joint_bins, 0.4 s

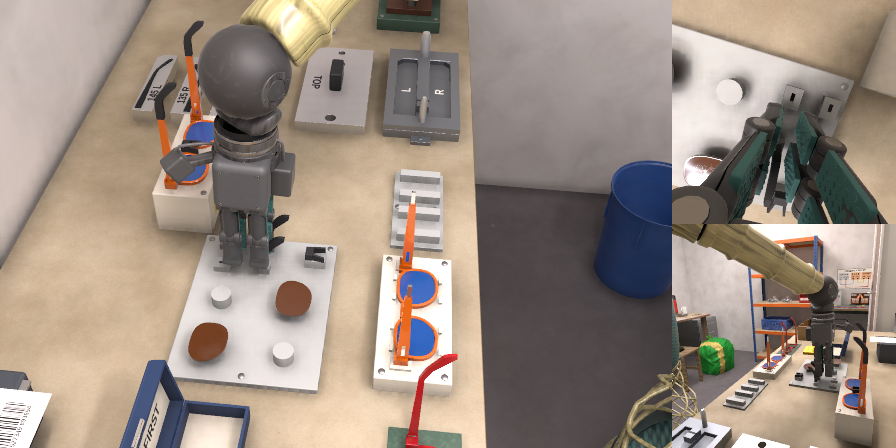R joints 116 3 54 81 -58 -63 54, 801 151 47, 5 0 -100, 13 -99 0, 14. Torso joints 513. Camera 566 748 684, 16 -71 -69, -97 -24 2

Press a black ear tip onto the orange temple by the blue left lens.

126 128 128 128 126 129 129 32 129
